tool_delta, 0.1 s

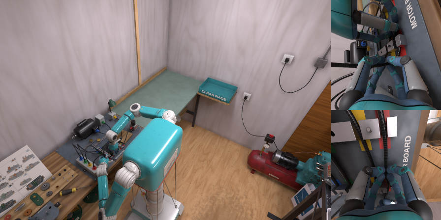R -384 1349 987, -2 100 -3, 13 -2 -99, 8, tips 0 -11 123, 11 0 122, 0 11 123, -11 0 122. L -445 1326 920, -19 44 88, 88 48 -5, 9, tips 0 12 122, 11 0 121, 0 -10 121, -12 0 122. Base. Camera 2226, 2 65 76, 100 -4 0

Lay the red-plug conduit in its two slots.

R500500500500500500492t500505497i493500496m500491495r507500497 L500500500500500500514t500507501i508500502m500492503r493500501 B500500500
